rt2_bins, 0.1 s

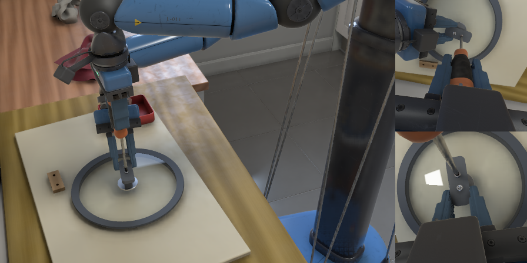R 527 -219 64, 29 51 -81, 87 -49 0, 26. L 545 -189 215, -1 0 -100, 34 94 0, 29. Base. Camera 972 492 801, -54 -57 -62, -72 69 -1

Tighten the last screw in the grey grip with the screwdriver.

0 128 128 128 128 128 128 255 128 128 130 128 128 127 202 128 128 128
